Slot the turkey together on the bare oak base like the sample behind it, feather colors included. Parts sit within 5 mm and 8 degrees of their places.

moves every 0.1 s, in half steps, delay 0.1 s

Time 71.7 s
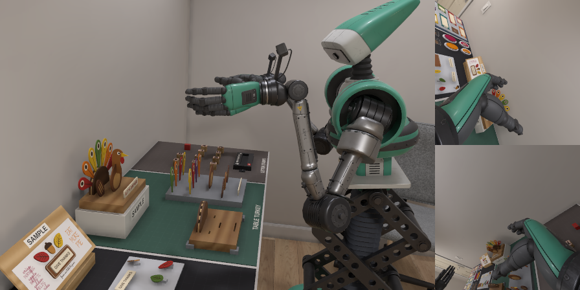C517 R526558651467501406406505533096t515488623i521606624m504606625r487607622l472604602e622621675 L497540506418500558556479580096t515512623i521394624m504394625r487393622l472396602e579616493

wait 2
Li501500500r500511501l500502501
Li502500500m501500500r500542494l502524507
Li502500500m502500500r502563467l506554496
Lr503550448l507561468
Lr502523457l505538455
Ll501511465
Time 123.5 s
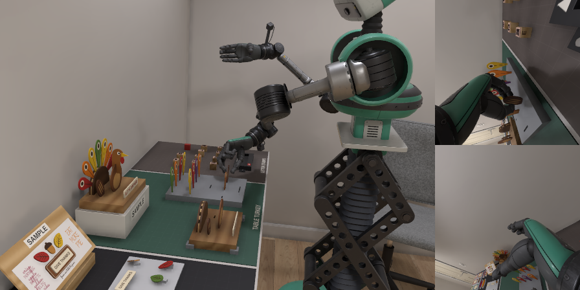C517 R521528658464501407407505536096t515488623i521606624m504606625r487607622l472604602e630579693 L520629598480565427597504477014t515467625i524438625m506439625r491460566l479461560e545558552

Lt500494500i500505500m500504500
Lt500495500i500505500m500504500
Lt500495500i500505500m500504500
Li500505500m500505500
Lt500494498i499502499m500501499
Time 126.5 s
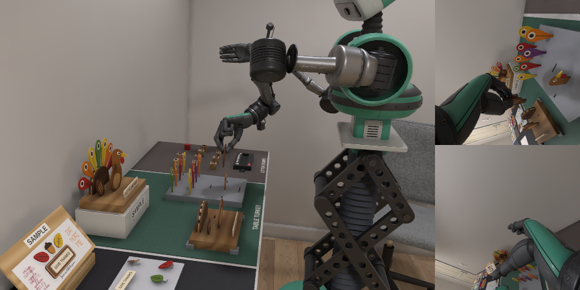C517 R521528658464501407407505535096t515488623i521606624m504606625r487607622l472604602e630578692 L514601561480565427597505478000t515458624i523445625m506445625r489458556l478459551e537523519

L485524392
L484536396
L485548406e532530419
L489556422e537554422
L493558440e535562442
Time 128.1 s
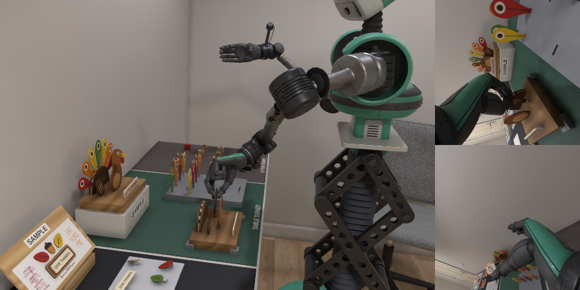C517 R521528658464501407407505536096t515488623i521606624m504606625r487607622l472604602e630578692 L509622529481565427598505479000t515458624i523446625m508445625r490461558l478459551e549539491

Lr500502501
Lr500502501
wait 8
L500502500
L499504498500498500500e503510497
L501506498e507514494
L501506498e507512494
L499504498e505510496
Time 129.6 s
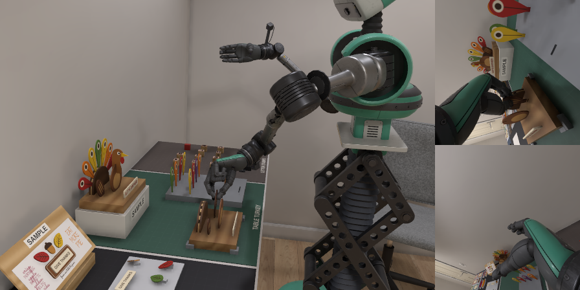C517 R521528658464501407407505536096t515488623i521606624m504606625r487607622l472604602e630578693 L509624529481565427598505480000t515458624i523446625m508445625r490462558l478459551e550541490

L500506500
L502506499
L500504500
L500504500
L502504499
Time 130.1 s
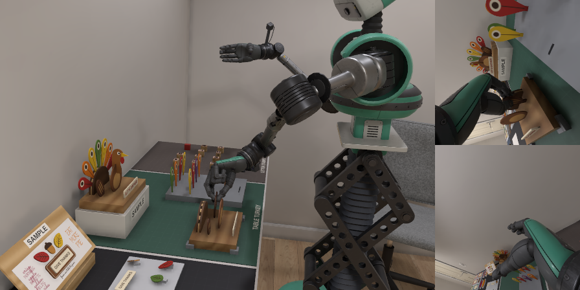C517 R521528658464501407407505536096t515488623i521606624m504606625r487607622l472604602e630579693 L509625529481565427598505480000t515458624i523446625m508445625r490462558l478459551e551542490

L502506499
L500510500
L500512500
L499512498
L499510498
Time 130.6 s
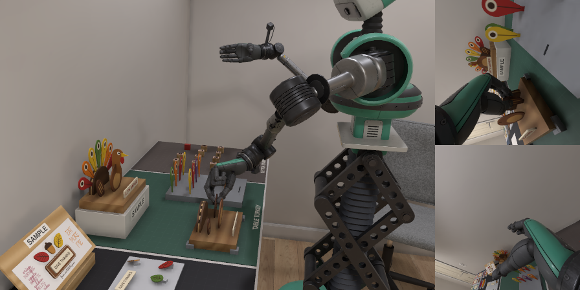C517 R521528658464501407407505536096t515488623i521606624m504606625r487607622l472604602e630579693 L509627529481565427598505480000t515458624i523446625m508445625r490462558l478459551e550544491

L500508500
hold
L499502498
hold
hold
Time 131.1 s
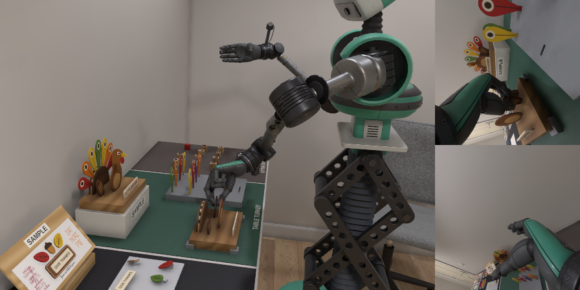C517 R521528658464501407407505536096t515488623i521606624m504606625r487607622l472604602e630579693 L509628529481565427598505480000t515458624i523446625m508445625r490462558l478459551e550544491

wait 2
Lt501488496i499506498m499506497
Lt500499500i500501500m500501500
Lt500501500i500499500m500499500
Lt500501500i500498500m500498500
Lt500501500i500498500m500498500
Lt500502500i500497500m500497500
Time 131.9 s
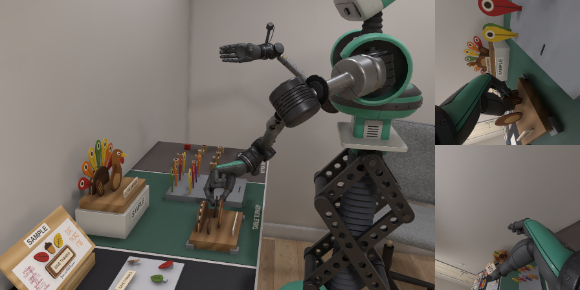C517 R521528658464501407407505536096t515488623i521606624m504606625r487607622l472604602e630579693 L509628529481565427598505480003t514460625i523443625m508443625r490462558l478459551e550544491

Lt500508499i500494500m500494500r500500502l501501502
Li500496500m499496500r500499505l501502505
Lt500505500m499498500l500501504
hold
Lr500500502l500500502
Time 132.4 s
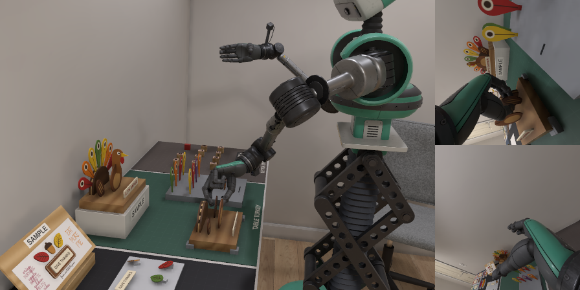C517 R521528658464501407407505536096t515488623i521606624m504606625r487607622l472604602e630579693 L509628529481565427598505480014t514468625i523439625m507438625r490461564l478460556e550544491

Lt501500500m499500500r500499502
hold
Lr500499501l500500502
L500492500r500499501
L500478500r500499501
L501458502l501500501
L502440508
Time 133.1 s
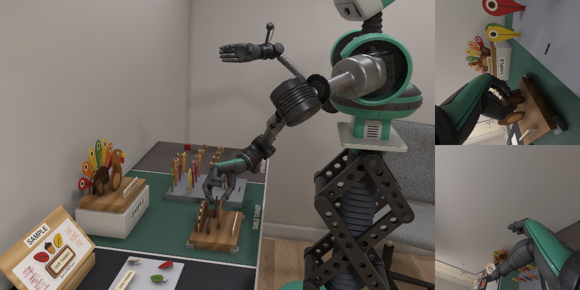C517 R521528658464501407407505536096t515488623i521606624m504606625r487607622l472604602e630579693 L509624529481565427598505479014t515468624i523439625m506438625r490460566l478460559e551542489

L505440530e491476505
L509456566l500501501e469492545
L514474596498500499500e457510573
L515488606496502499500e458522590
L517496608e464526596
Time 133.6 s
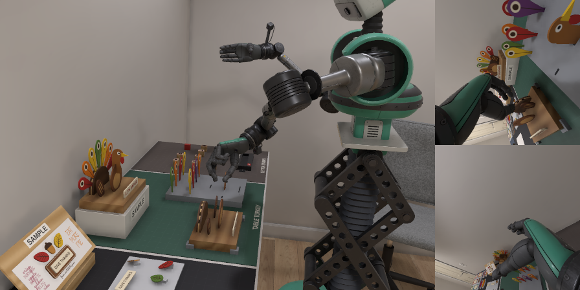C517 R521528658464501407407505536096t515488623i521606624m504606625r487607622l472604602e630578692 L512614547481564426598505479014t515468624i523439625m506438625r490460566l478461560e544542501

L517500608
L518504601498500501500
L515506592498502499500
L513512578
L509518560e500518563
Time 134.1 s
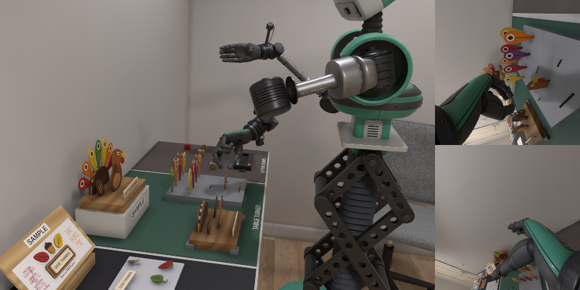C517 R521528658464501407407505536096t515488623i521606624m504606625r487607622l472604602e630578692 L516615573480563425597504478014t515468624i523439625m506438625r490460566l478461560e540550525

L508522539
L502520522
L500516508498500501500
L501508502
hold
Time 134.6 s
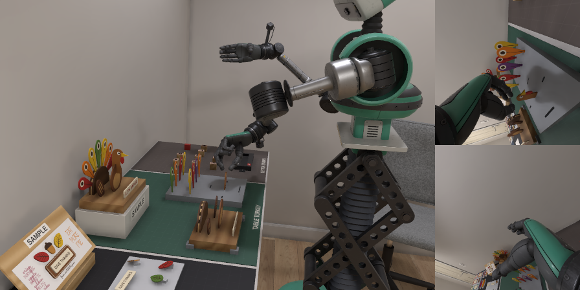C517 R521528658464501407407505536096t515488623i521606624m504606625r487607622l472604602e630579693 L517619579480562424597503478014t515468624i523439625m506438625r490460566l478461560e540553533

hold
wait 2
L500512500502502501500
L500526500
L500534500
L500534500
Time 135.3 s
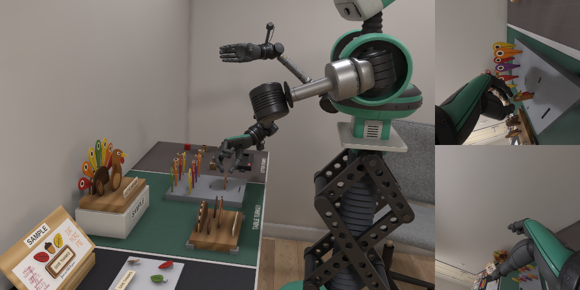C517 R521528658464501407407505536096t515488623i521606624m504606625r487607622l472604602e630579693 L517623579479563425597504477014t515468624i523439625m506438625r490460566l478461560e541555533

L500530500
L500520500
L500510500
hold
L500500500
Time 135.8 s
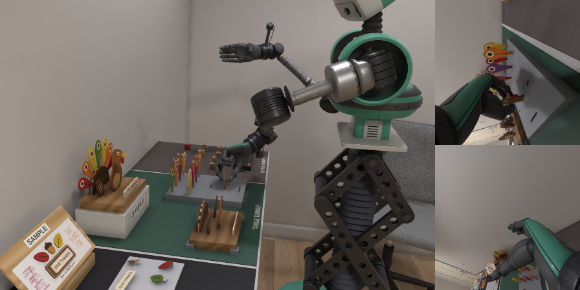C517 R521528658464501407407505536096t515488623i521606624m504606625r487607622l472604602e630579693 L517629579479563425597504477014t515468624i523439625m506438625r490460566l478461560e542558534

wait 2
Lt500495500i500505500m500504500
hold
Lt500495500i500505500m500504500
Lt500495500i500505500m500505500
Lt500495500i500505500
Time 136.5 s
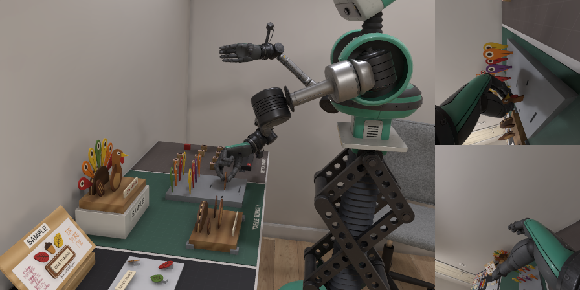C517 R521528658464501407407505536096t515488623i521606624m504606625r487607622l472604602e630579693 L517629579479563425597504477003t515462625i524444626m506443625r490460566l478461560e542558534

Lt500495500i500505500m500505500
Lt500498499i500502499m500503500
Lt501490496i499505498m500503498r500500499l500499499
Lt502481492i498509496m500506496r500500497l501500497
Lt503475489i497512495m499509494l501499497
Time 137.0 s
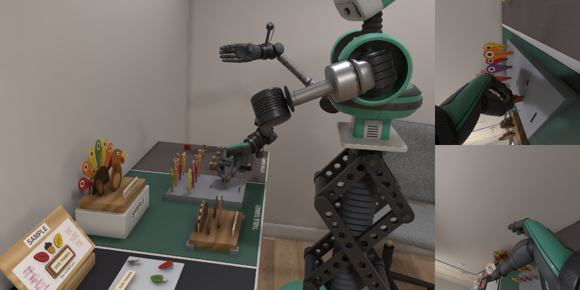C517 R521528658464501407407505536096t515488623i521606624m504606625r487607622l472604602e630579693 L517629579479563425597504477000t515460624i524447626m506446625r490460565l479461559e542558534

Lt502477490r500500497
Lr500500497l501499498
Ll500500498
Lr500500497l500500498
L500492500
L500478500r500499497l500499498
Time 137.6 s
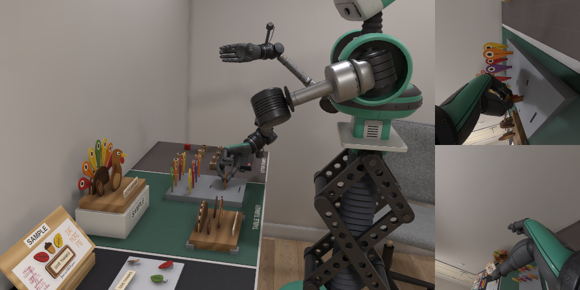C517 R521528658464501407407505536096t515488623i521606624m504606625r487607622l472604602e630579693 L517629579479563425597504477000t515459624i524447626m505446625r490460560l479460554e542557534

L503462495501504502500
L504448486501514502500e485460469
L500444465499526502500r500499498l500499498
L498446436499538502500
L492458417499550502500
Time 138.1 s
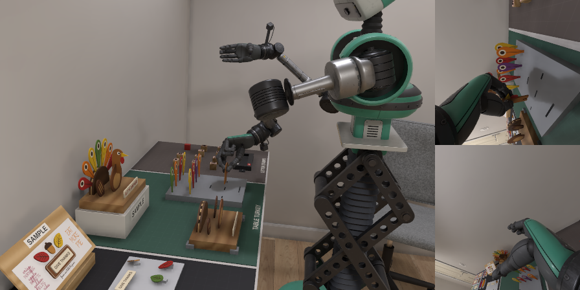C517 R521528658464500407407505535096t515488623i521606624m504606625r487607622l472604602e630579692 L517617574468563429593506463000t515459624i524447626m505446625r490459557l478459552e539546520

L485474413499558502500r499499499
L472494414501562502500e562456342
L458510416501562502500e599482329
L458510408499560502500e628482339
L469496396498556501500e650472359
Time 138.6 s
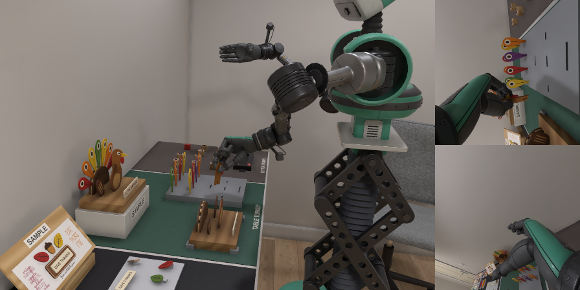C517 R521528658464501407407505536096t515488623i521606624m504606625r487607622l472604602e630578692 L508614552434561457560508420000t515459624i524447626m505446625r489458556l478458551e559534479

L490480397498552499500e672478382
L509468405499550498500e692502410
L523458416501546496500e688516444
L532450424499544496500
L533442430500544500500
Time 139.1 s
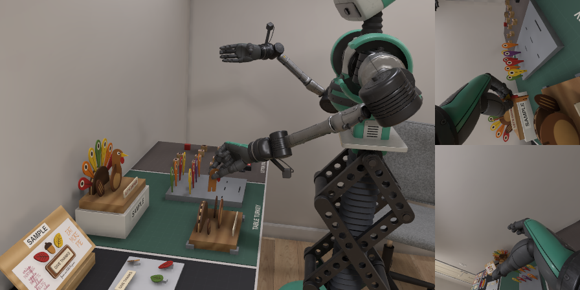C517 R521528658465501407407505535096t515488623i521606624m504606625r487607622l472604602e630579692 L507607531422562488521507403000t515459624i524447626m505446625r489458556l478458551e597533459

L523456424499542498500t503478491i496513495r500499500
L511472424499540496500
L500500437501532496500
L495522454501522498500
L493528475499512498500
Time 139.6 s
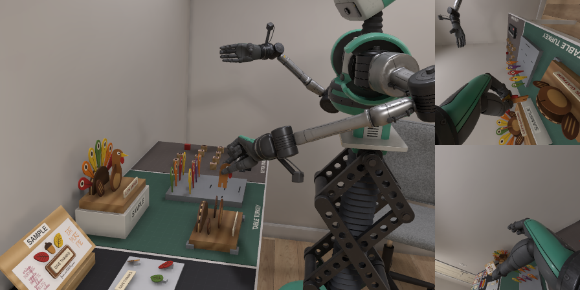C517 R521528658464501407407505536096t515488623i521606624m504606625r487607622l472604602e630578692 L513599513424563519482508402000t515459624i522447626m505446624r490457556l478458551e614530458

L495524491
L500512500500502500500
L500504500
hold
hold
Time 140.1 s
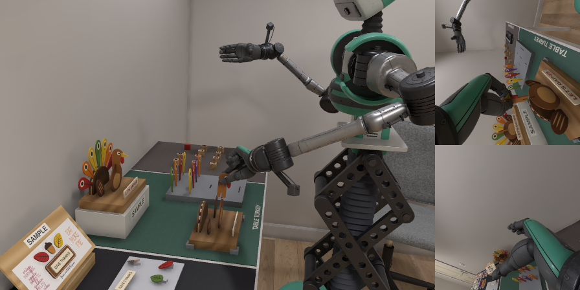C517 R521528658464501407407505536096t515488623i521606624m504606625r487607622l472604602e630578692 L513603511425563522477508403000t515459624i522447626m505446624r490457556l478458551e611531458

Li498513494m500508496r500502501
hold
Lr500502501
Lr500502501
Lr500502501
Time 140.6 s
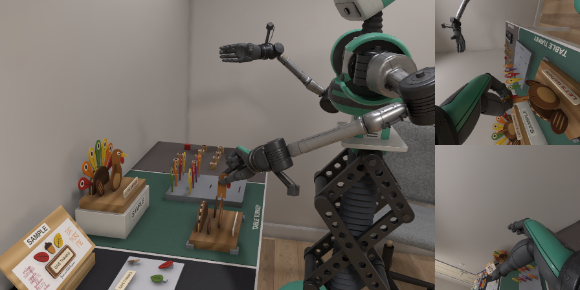C517 R521528658464501407407505536096t515488623i521606624m504606625r487607622l472604602e630578692 L513603511425563522478508403000t515459624i523447626m506446625r490461558l478458551e611531458

Lr500502501
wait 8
L502498499500498500500
L502500499501494498500
L502502499501494498500
L502504499
L502504499
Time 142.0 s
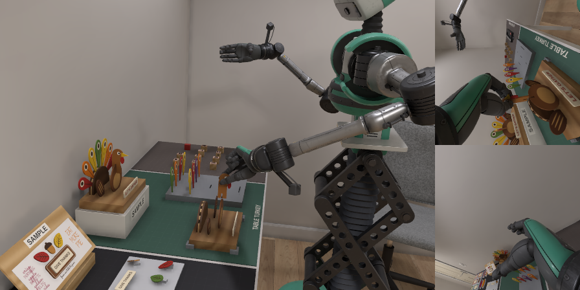C517 R521528658464501407407505536096t515488623i521606624m504606625r487607622l472604602e630578692 L513603511425564520481508402000t515459624i523447626m506446625r490461558l478458551e612531458

L500504500
L500506500
L500506500
L500504500
L500504500
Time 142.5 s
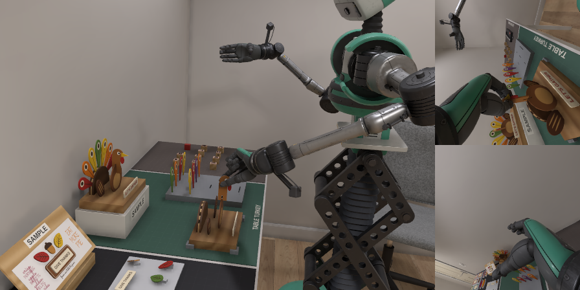C517 R521528658464501407407505536096t515488623i521606624m504606625r487607622l472604602e630578692 L513605511425564520481508402000t515459624i523447626m506446625r490461558l478458551e611531458

L500506500
L500508500
L500510500
L500510500
L500508500
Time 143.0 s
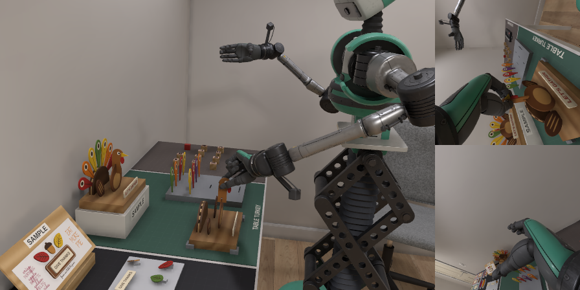C517 R521528658464501407407505536096t515488623i521606624m504606625r487607622l472604602e630578692 L513607511425564520481508402000t515459624i523447625m506446625r490461558l478458551e610532458

hold
hold
hold
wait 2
L500500500498500501500
L501500504492500502500
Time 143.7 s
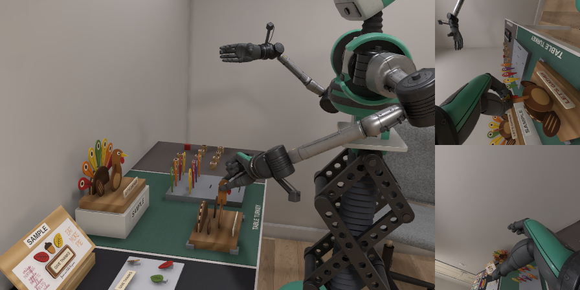C517 R521528658464501407407505536096t515488623i521606624m504606625r487607622l472604602e630578692 L513608511425563520481508402000t515459624i523447625m506446625r490461558l478458551e610532458

L501500504492500500500
L501502502496500499500
L500504500
L500506500
L500506500
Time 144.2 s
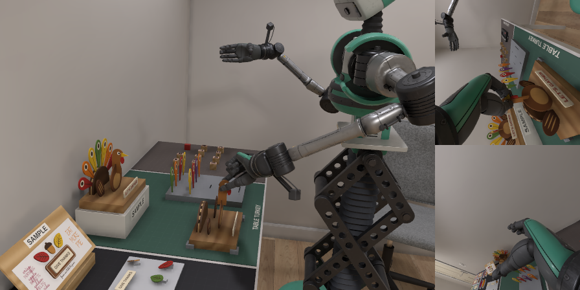C517 R521528658464501407407505536096t515488623i521606624m504606625r487607622l472604602e630578692 L513609512425564517481504402000t515459624i523447625m506446625r490461558l478458551e609531458

L500504500
L500504500
L500506500502500499500
L498508499504498499500
L498510499506498498500
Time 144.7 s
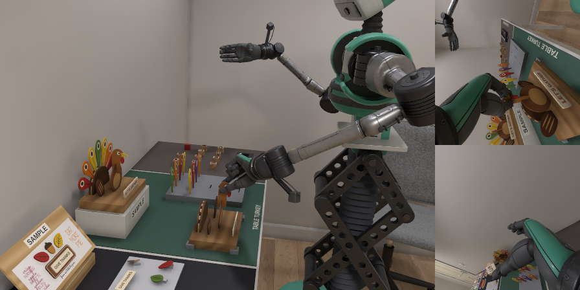C517 R521528658464501407407505536096t515488623i521606624m504606625r487607622l472604602e630578692 L513610512425564518481505402000t515459624i523447625m506446625r490461558l478458551e609532458

L499510496506500498500
L499508498506500498500
L499506498
L499504498
hold
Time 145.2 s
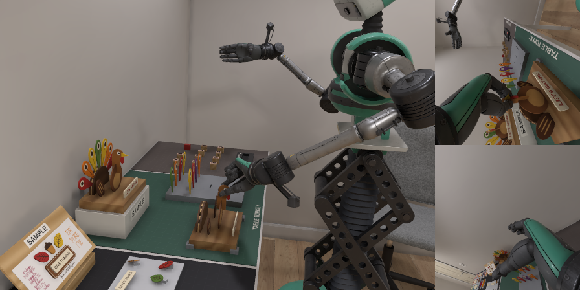C517 R521528658464501407407505536096t515488623i521606624m504606625r487607622l472604602e630578692 L513612511426564520482509402000t514459624i523447625m506446625r490461558l478458551e607533458

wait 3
Lt502488496i498507497m500505498
Lt500499500i500501500m500501500
Lt500501500i500499500m500499500
Lt500501500i500498500m500498500
Lt501501500i500498500m500498500
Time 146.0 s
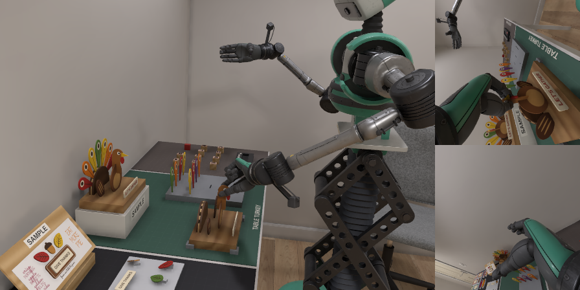C517 R521528658464501407407505536096t515488623i521606624m504606625r487607622l472604602e630578692 L513612511426564520482509402002t514461625i523446626m506444625r490461558l478458551e607533458

Lt501502500i500497500m500497500
Lt501506500i500494500m500494500r500500502l500501501
Lm500496500r500499505l500501503
Ll500501503
Lr500500503l501501506
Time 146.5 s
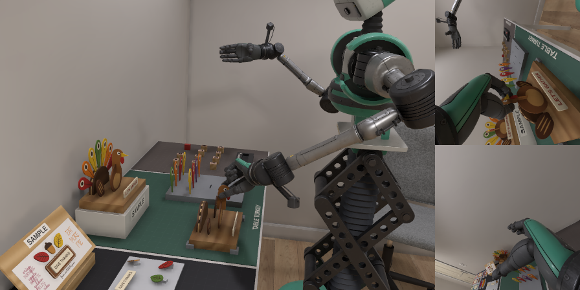C517 R521528658464501407407505536096t515488623i521606624m504606625r487607622l472604602e630578692 L513612511426564520482509402013t515467625i523439626m506439625r490461562l478459554e607533458

Lr500500502
Lr500500502l501501504
hold
Li501500500r500499501
Lr500499501l500500501
hold
L504494499
L513482496
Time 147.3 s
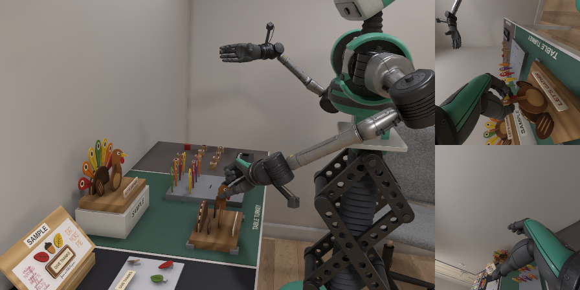C517 R521528658464501407407505536096t515488623i521606624m504606625r487607622l472604602e630578692 L513612511426564520482509402014t515467625i524439626m506439625r490460566l479461560e608533458

L525466493
L537452491
L530450510499490498500
L500464550499474498500
L465486577498462499500
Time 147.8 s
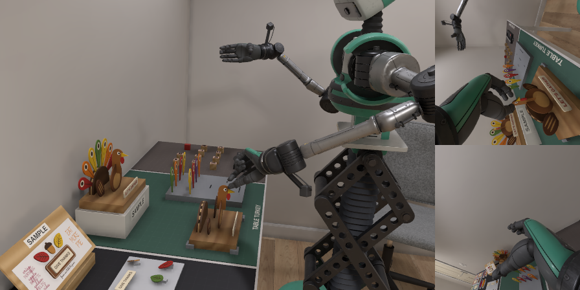C517 R521528658465501407407505535096t515488623i521606624m504606625r487607622l472604602e630578692 L519602512425565515488509401014t515467625i524439626m506439625r490460566l479461560e618528459

L436510579497454497500
L425526577497452497500
L426530580498450499500
L437520592496446499500
L455506603495442497500
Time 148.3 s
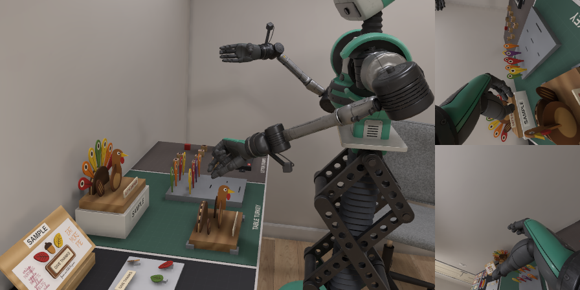C517 R521528658464501407407505536096t515488623i521606624m504606625r487607622l472604602e630578692 L504606530427567485526507404014t515467625i524439626m506439625r490460566l479461560e594530460

L477492607495440497500
L497480601494436500500
L497480597494434500500e363538635
L480490596494434500500e380538659
L463502594496440501500e410540667
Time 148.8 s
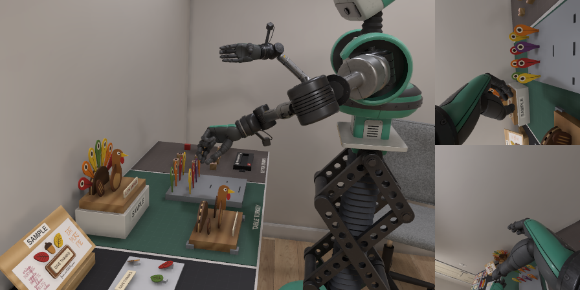C517 R521528658464501407407505536096t515488623i521606624m504606625r487607622l472604602e630578692 L499603557452567443578502437014t515467625i524439626m506439625r490460566l479461560e549543493

L462512589498448501500
L466518577498460501500
L471520559498472501500
L480524539499480502500
L489522520501488502500
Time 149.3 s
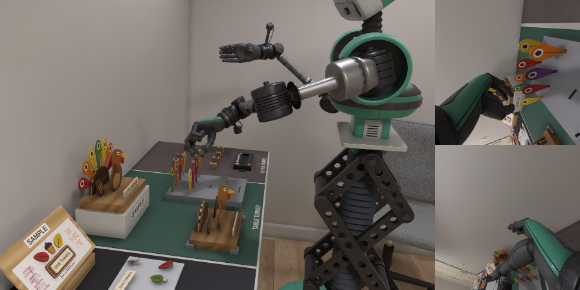C517 R521528658464501407407505536096t515488623i521606624m504606625r487607622l472604602e630578692 L491608576479565427596501472014t515467625i524439626m506439625r490460566l479461560e541552525

L497516509
L499508502500500500500
hold
hold
hold
